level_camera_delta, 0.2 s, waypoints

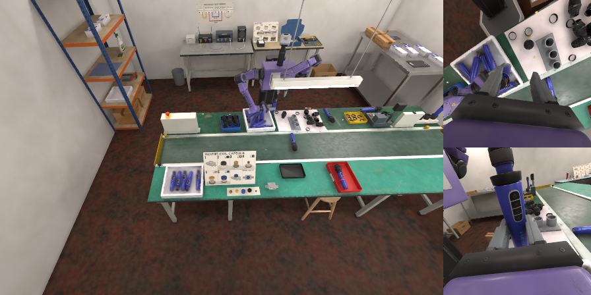R 509 1302 1599, 99 0 11, 11 0 -99, 36. L 559 1149 1611, 10 99 13, 80 0 -60, 59. Base. Camera 1481, -2 77 64, 100 2 0

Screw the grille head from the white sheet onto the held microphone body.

R500499500500500500465 L554546518495499504500 B500500500
